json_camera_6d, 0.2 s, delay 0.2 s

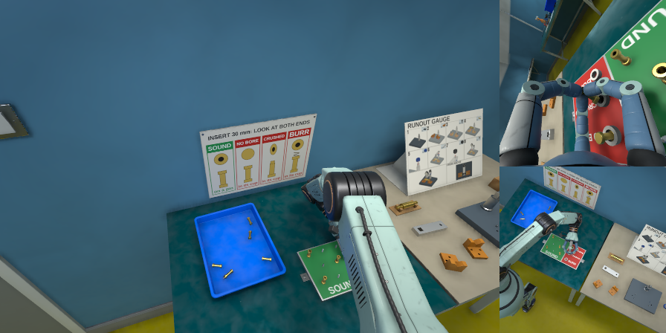R 363 271 753, 55 75 -37, -21 55 81, 5, tips 0 -10 131, 9 5 132, -10 5 132. Base. Camera 732, 0 -78 -63
{"arm": {"position": [0.363, 0.271, 0.753], "rotation": [-0.810, 0.361, -0.462, -0.215, 0.550, 0.807], "gripper": 0.005, "thumb": [0.000, -0.010, 0.131], "index": [0.009, 0.005, 0.132], "middle": [-0.010, 0.005, 0.132]}, "base": [0.000, 0.000, 0.000]}

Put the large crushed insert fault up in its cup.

{"arm": {"position": [0.364, 0.274, 0.753], "rotation": [-0.810, 0.358, -0.464, -0.207, 0.566, 0.798], "gripper": 0.000, "thumb": [0.000, -0.005, 0.127], "index": [0.002, 0.001, 0.128], "middle": [-0.002, 0.001, 0.127]}, "base": [0.000, 0.000, 0.000]}
